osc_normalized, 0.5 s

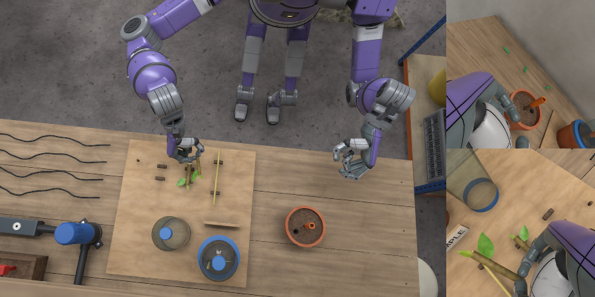R 564 -245 967, 16 74 -65, 40 -65 -64, 0, tips 18 35 106, 19 54 108, 7 44 67, -10 42 59. L 574 118 1056, 41 -84 -35, -75 -53 40, 11, tips 17 -29 107, 17 -65 108, 6 -44 74, -10 -40 66. Base. Camera 772 -166 1859, -26 -1 -97, -10 100 1

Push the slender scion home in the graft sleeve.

[-0.003, 0.359, 0.235, 0.476, -0.247, 0.213, 0.99, 0.000, 0.000, 0.000, 0.000, 0.000, 0.000, 0.000, 0.000, -0.007, 0.000, 0.000, 0.000, 0.054, -0.400, 0.081, -0.362, 0.076, -0.439, 0.76, 0.000, 0.000, 0.000, 0.000, 0.000, 0.000, 0.000, 0.000, 0.000, 0.000, 0.000, 0.000, 0.000, 0.000, 0.000]
